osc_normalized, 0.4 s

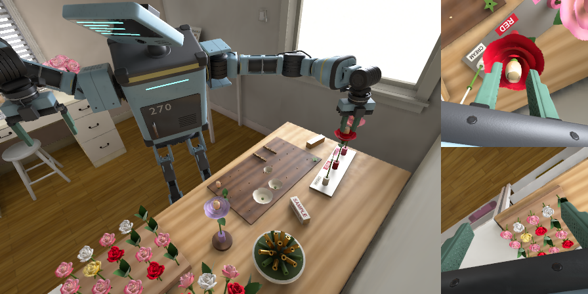R 320 -382 432, 0 0 -100, 0 100 0, 110. L 499 611 233, 0 0 -100, 42 91 0, 31. Base. Camera 1011 -84 780, -74 23 -63, 37 93 -9

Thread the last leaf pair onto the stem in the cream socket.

[0.000, 0.000, 0.000, 0.000, 0.000, 0.000, -1.00, 0.000, 0.001, 0.034, 0.000, 0.000, 0.000, 0.43, 0.000, 0.000, 0.000]
